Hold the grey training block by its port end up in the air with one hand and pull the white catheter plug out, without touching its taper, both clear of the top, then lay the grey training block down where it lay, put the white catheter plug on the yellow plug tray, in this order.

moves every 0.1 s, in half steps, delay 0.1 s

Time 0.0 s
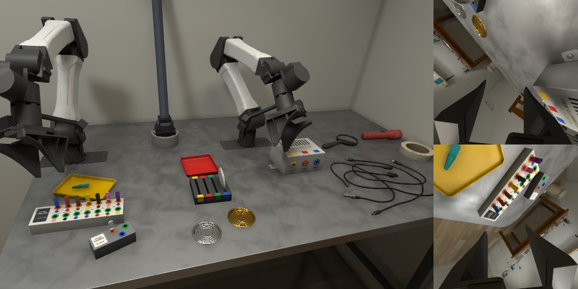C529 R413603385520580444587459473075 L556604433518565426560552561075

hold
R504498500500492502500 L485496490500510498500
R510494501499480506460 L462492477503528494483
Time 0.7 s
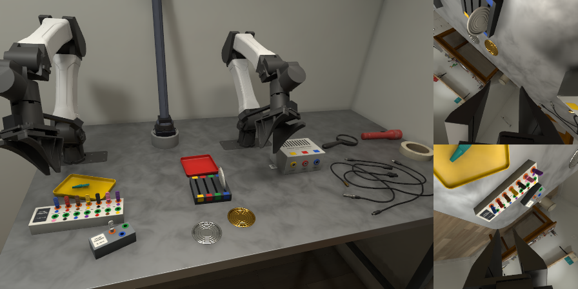C529 R416601385530580448594465500026 L541602424494568427582545536058

R528480501491446511500 L401484434502566484500
R528482501491446511500 L399486432500564484500
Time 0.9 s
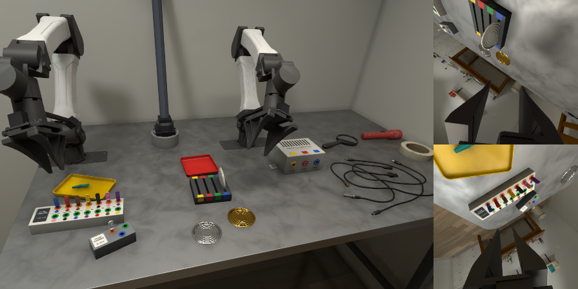C529 R419600385535580452593469517026 L532601418482570431590541517058

R528482501489446509500 L398488427496560483500
R530482502489446507500 L398492427494556483500
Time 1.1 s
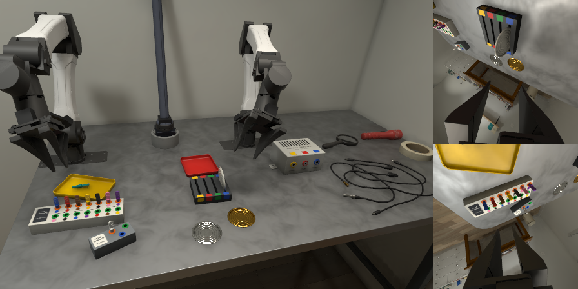C529 R421598385541580456590473535026 L522600411472571435593536498058

R530482504487446507500 L396496427492554485500
R530482502485446506500 L396502427490550485500
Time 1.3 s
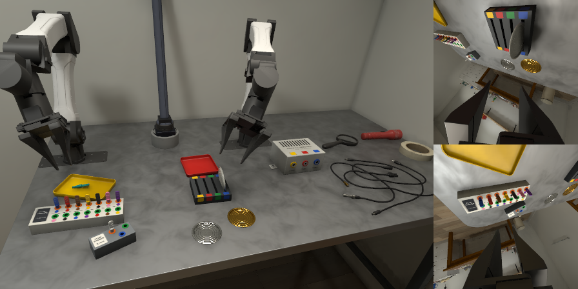C529 R424596386548579461581478555026 L510600403463571440593529477058

R530482502483446506500 L396506429490548487500
R530482502483446504500 L393510431488546486500
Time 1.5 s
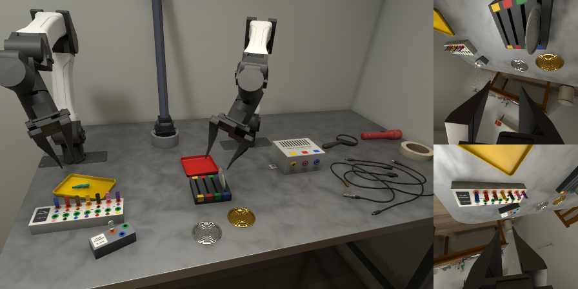C529 R426595386551578464573482566026 L502600398458571444590525465058

R528482501484446502500 L393514431485542488500
R528480501482446502500 L391520431485540488500
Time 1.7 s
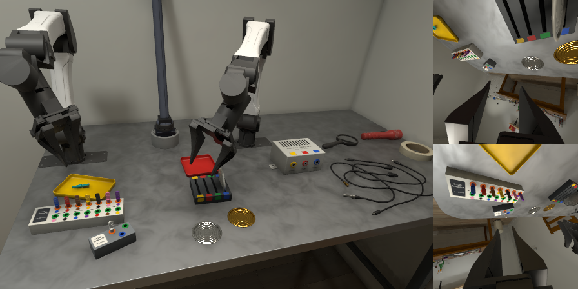C529 R429594386557577471557488582026 L490602390453571447584518449058

R530480502480446502500 L395526431485538488500
R532480502480448500500 L399532434485538490500
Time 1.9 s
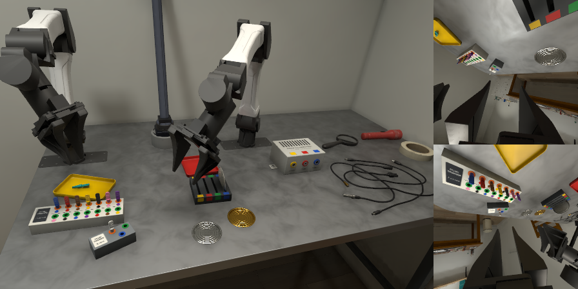C529 R431592386560576475546493589026 L483604385450570450579514441058

R530482502480450498500 L405544436485536490500
R528484501480456498500 L410556441487532490500
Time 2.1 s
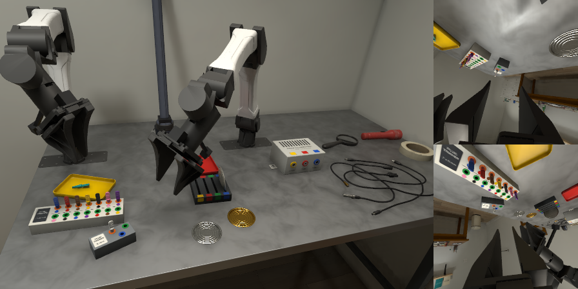C529 R433591386564574480530499595026 L474607379446570452572508431058

R524486503482464498500 L425562451489526489500
R520486502488472497500 L446562465493522491500
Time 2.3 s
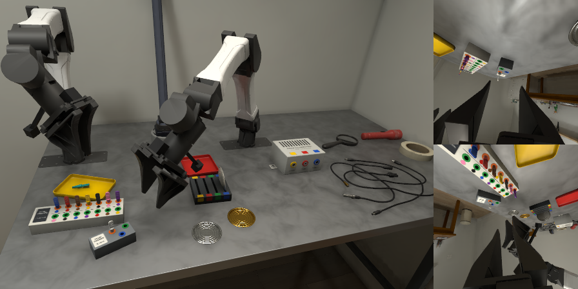C529 R435590386567573483518505598026 L467613374445570455566503425058

R514490502492480497500 L466546478497514494500
L481526488498508498500
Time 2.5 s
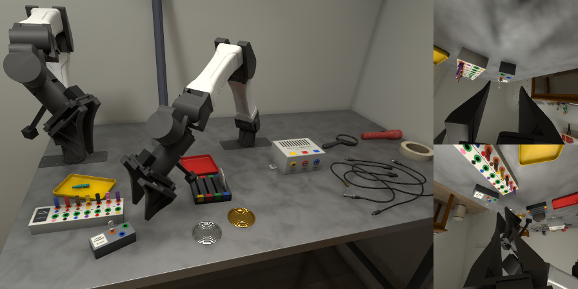C529 R437589386568572486512508599026 L464618372445571457562501422058

hold
hold
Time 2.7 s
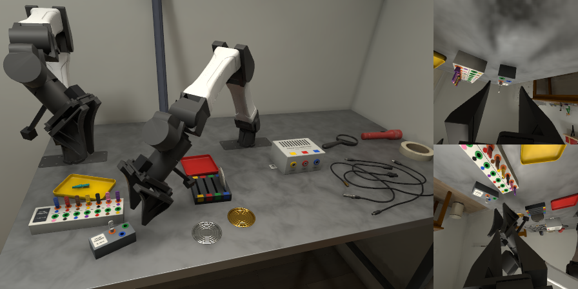C529 R437589386569571486511509599026 L463619372444571457562501421058

L483520490498500500500
L474536483
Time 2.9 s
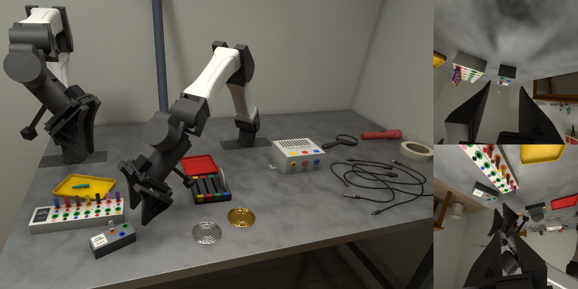C529 R437589386569571486511509599026 L462620371445571456562500421058

L468546478498498498500
L470544478498498498500
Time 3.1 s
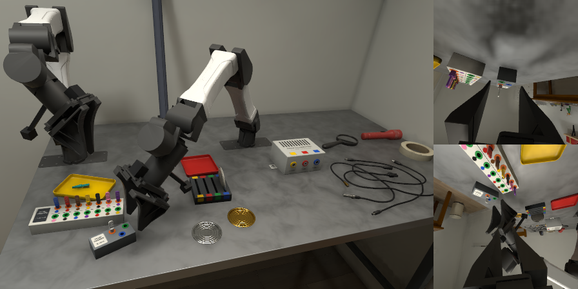C529 R437589386569571486511509599026 L460624370445571456562500422058

L476536481
L484528484498498500460
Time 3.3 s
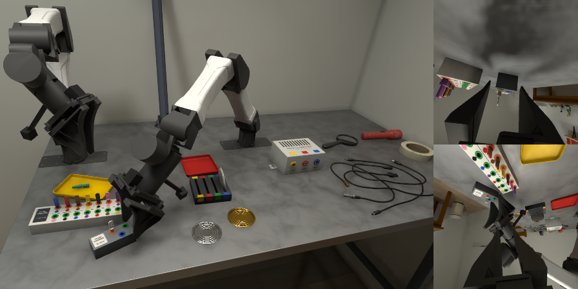C529 R437589386569571486511509599026 L458627368446571456562499422058

L489518489498498500460
L493510493498498500460
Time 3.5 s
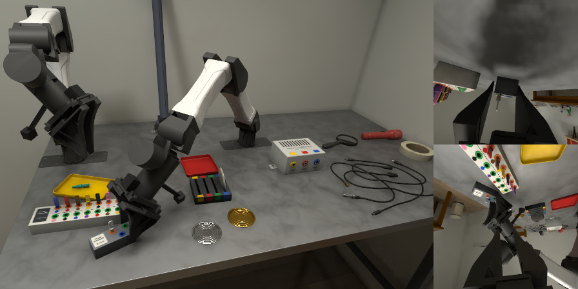C529 R437589386569571486511509599026 L457628367446571455562498422039

L495510495500498500490
L495510495500498500490
L494510497500500500490
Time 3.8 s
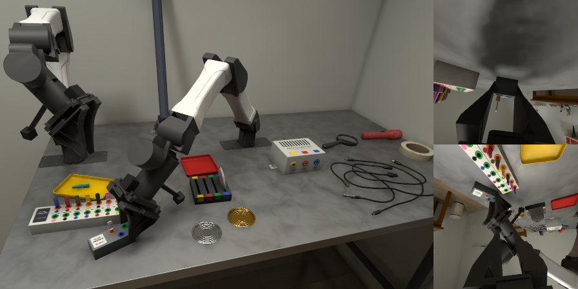C529 R437589386569571486511509599026 L457628367446571455563498422040

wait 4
L496486498
L500460500
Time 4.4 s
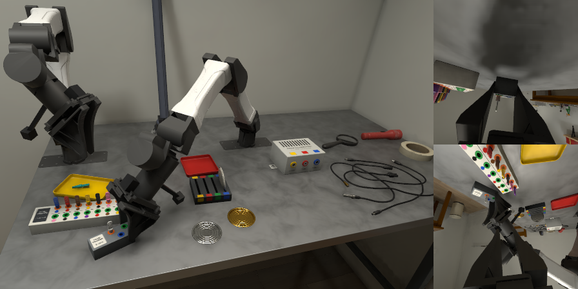C529 R437589386569571486511509599026 L458627367447572456563499422040

L507424505496508503500
R508494501500496498500 L517388508489516509500
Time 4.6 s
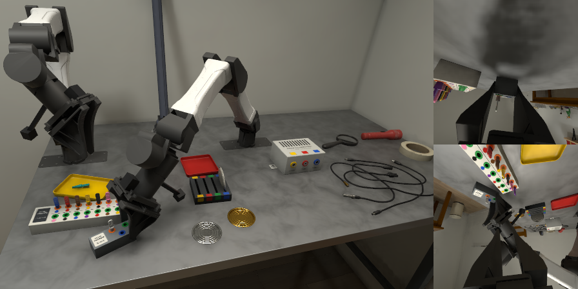C529 R437589386569571486511509599026 L459625369446574459561500420040

R526480501500490498500 L530354516480526516500
R548464502502484500500 L546346524476532519500
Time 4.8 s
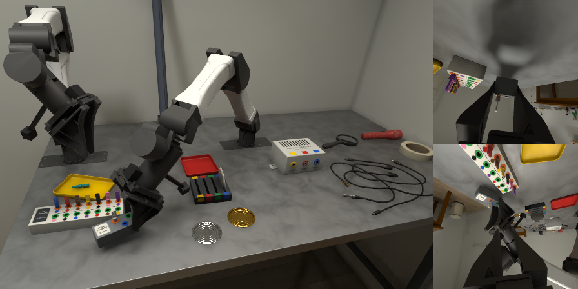C529 R438588386569571487509509599026 L462617371442571461556499417040

R570448500500478500500 L558358533478536519500
R580440502500476500500 L567380542480538518500
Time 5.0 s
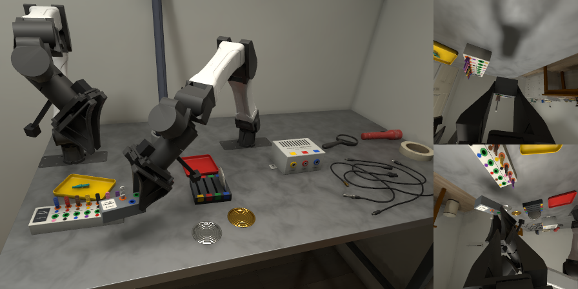C529 R444583386570571493502509600026 L468604374433565463546496411040

R584438502500478500500 L570406551484536516500
R587438500500480500500 L572422555488536515500
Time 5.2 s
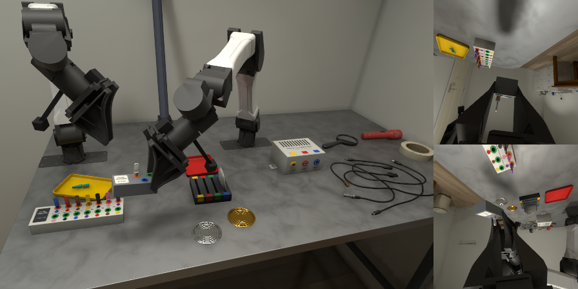C529 R455575386571570499492509599026 L477594380425559470533494406040

R585444500500482500500 L561434546488530515500
R576454503500484502500 L544446533488522513500
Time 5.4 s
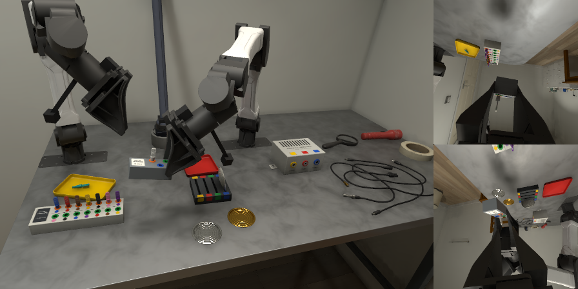C529 R461571386571570502487510599026 L481591383422557475526494404040

R564472504502488502500 L526458521
R550490504502490502500
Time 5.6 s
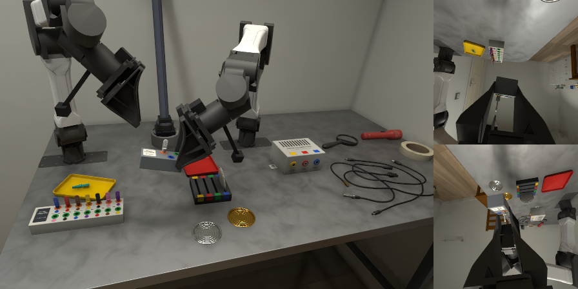C529 R467567387571570505482510598026 L485589385420555477523493403040

R528502501 L500476504493504505500
R512502501502498504500
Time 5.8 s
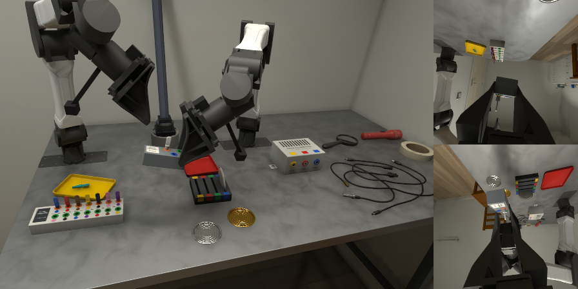C529 R471567387571570508480510597026 L485588385420555477523492403040

hold
hold
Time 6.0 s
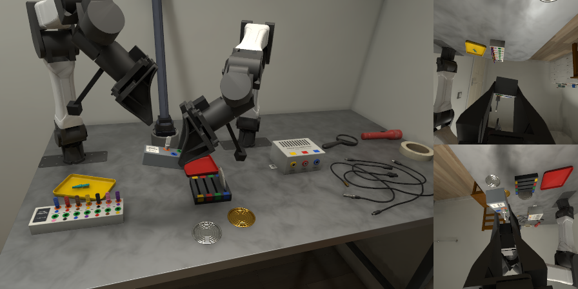C529 R471567387570571508480509597026 L485588385420555477522492403040

R512510501505500493500
R524520501510500481500
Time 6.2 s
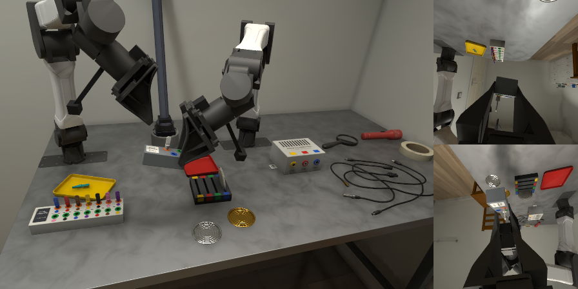C529 R471567387571570508480509598026 L485588385420555477522492403040

R534526506515498474500
R534522506516498470500
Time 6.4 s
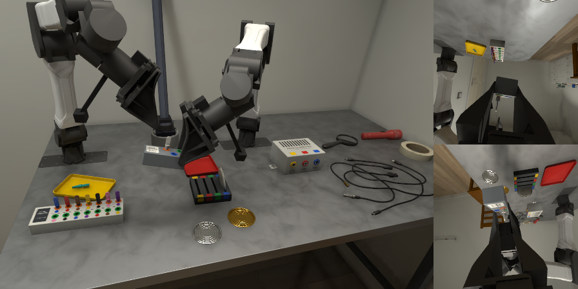C529 R475571387576563513480505598026 L485588385420555477522492403040

R530518506511498473500
R526516505507498479500
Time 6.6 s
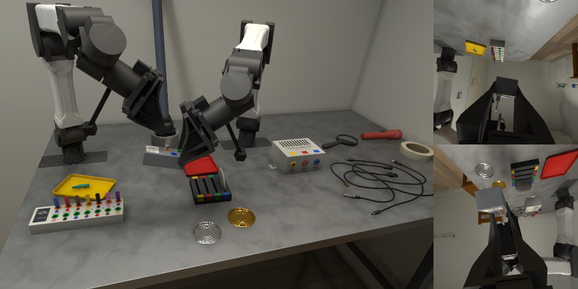C529 R478573388582556516479503598026 L485588385420555477522492403040

R520514504503500488500
R514512504
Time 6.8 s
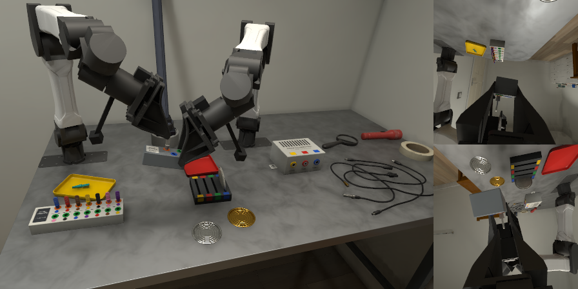C529 R481575388584552517479503598026 L485588385420555477522492403040

hold
R503502506
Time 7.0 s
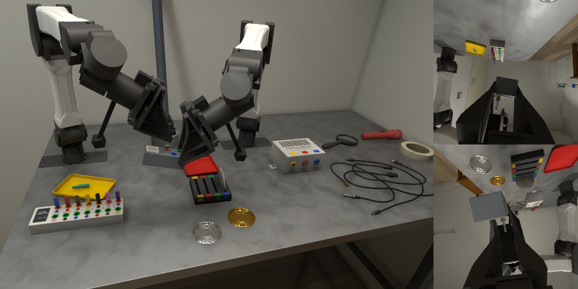C529 R481576388584551517479502598026 L485588385420555477522492403040

hold
hold
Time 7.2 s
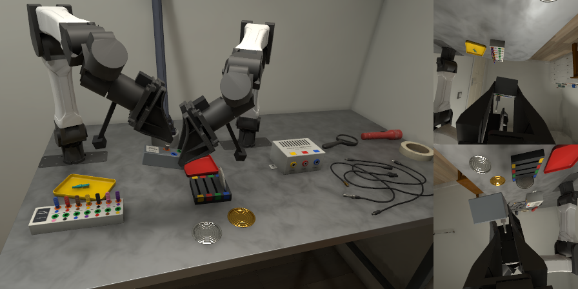C529 R481576388584551517479502598026 L485588385420555477522492403040

R502496504500500498474
hold
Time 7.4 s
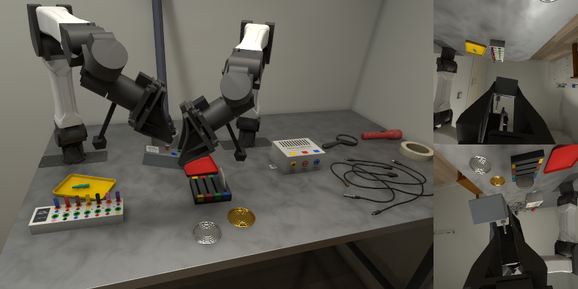C529 R481576388584551517480502598015 L485588385420555477522492403040

R501496506
hold
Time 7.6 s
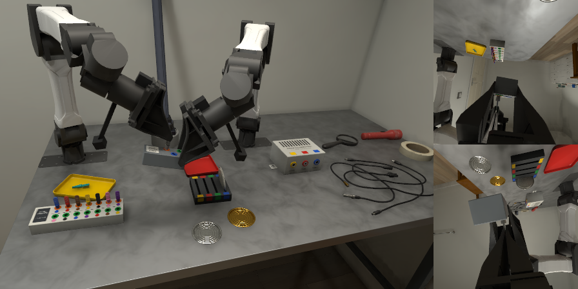C529 R481576388584551516480502598002 L485588385420555477522492403040

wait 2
R506480501495502493500 L505508511504496498500
R511464495490506487500 L514536518513486491500
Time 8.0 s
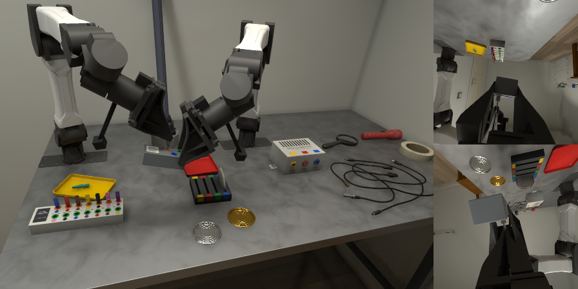C529 R481576388584551516480502598002 L485589385420555477522492403040

R513442491482512480500 L527560525522476486500
R516416488473514473500 L534578532528472481500
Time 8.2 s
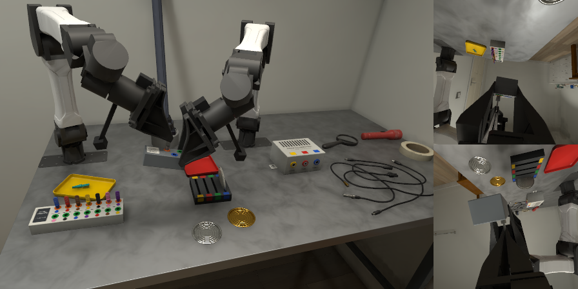C529 R482577388585551515482501598002 L486590386421556475527494404040

R518386486466514466500 L541598543537470474500
R522366483461510459500 L550616552544470469500
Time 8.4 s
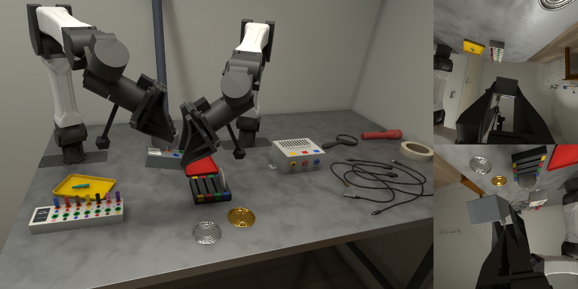C529 R482577388586550508490503599002 L486590387423556470534496406040

R522368486462494461500 L553618545542484469500
R521378490468476466500 L550614536538502468500
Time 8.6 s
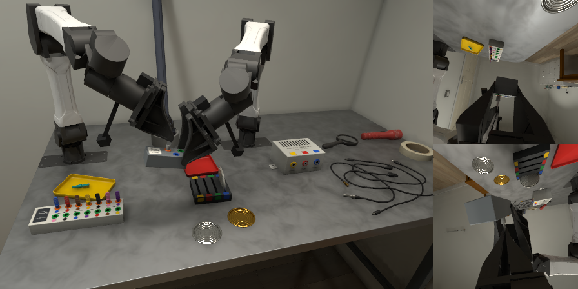C529 R482577388587550505492503600002 L486590387424556467537496407040

R520384498474464467500 L549610526534516466500
R525390497480460467500 L555606515530520465500
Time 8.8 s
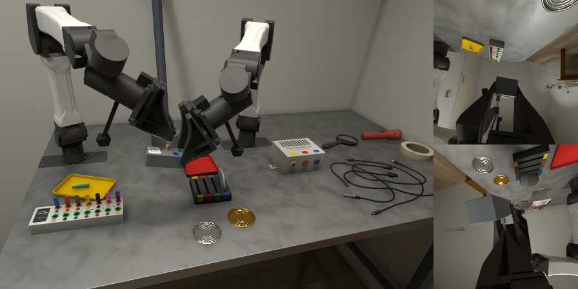C529 R481576388585551513484503599002 L485590386422556474527494404040

R524400501484458468500 L557606509528520465500
R523406507490456469500 L558604507525520463500
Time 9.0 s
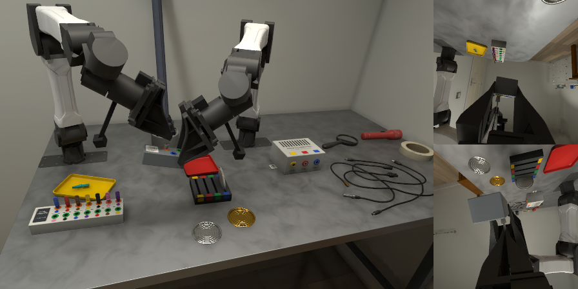C529 R481576388583551522474501596002 L485590385420557482516492402040

R521410513494460467500 L556602505523520462500
R512426514499468474500 L548582500518520468500
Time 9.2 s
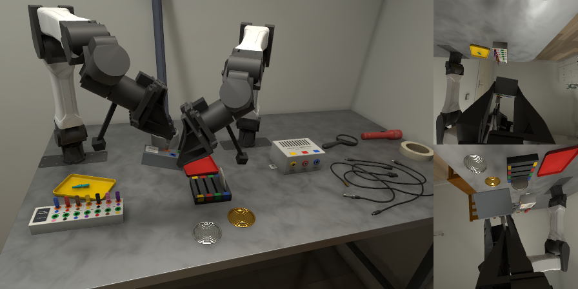C529 R482571389583547531464503593002 L487595385423562489510494401040

R505474509505480489500 L527528491504514482500
L510486487491508493500
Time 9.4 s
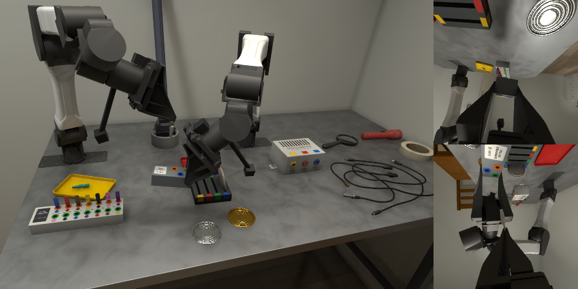C529 R483563391583541538455509589002 L492605386428569500503504400040

hold
hold
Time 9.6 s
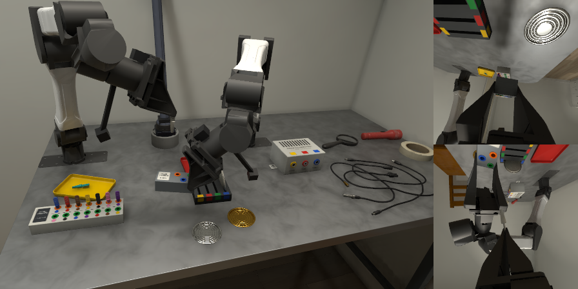C529 R483564391582541540454507588002 L492604386429571500501502400040

R480508500495506505500 L482490484492490499500
R457516505488512513500 L461496473492480499500
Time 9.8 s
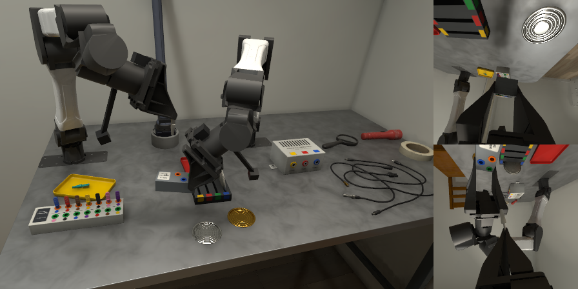C529 R483564391582541540454507588002 L492604385430571500502502400040

R432524514479516522500 L442502465494470501500
R419526521475516527500 L430506463496464502500
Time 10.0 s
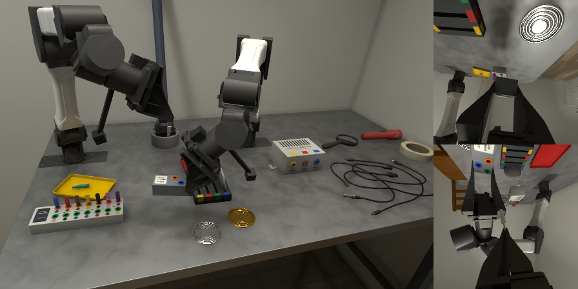C529 R478567391581547535457508590002 L488606382431572493510500401040

R414532528472516529500 L422510464496462502500
R413542534474514531500 L422514464494462503500
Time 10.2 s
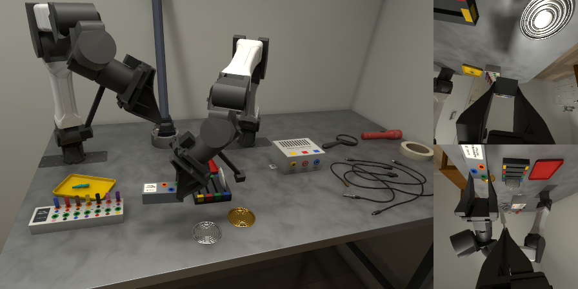C529 R471570393578557526461512591002 L482608379433572484523500403040

R413556536476512533500 L424522463496462503500
R419562537476508535500 L428536463498462502500
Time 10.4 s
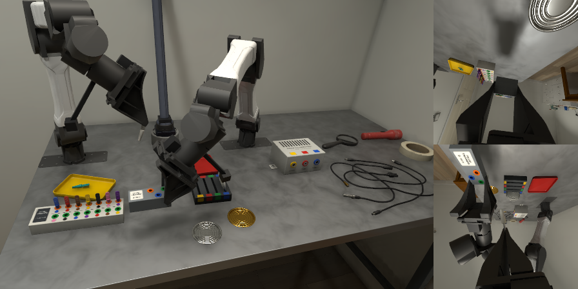C529 R460576397571569515465516592002 L473610375436571472538498408040

R421566535477506538500 L432552466500462502500
R424568531477502538500 L436558466498462502500
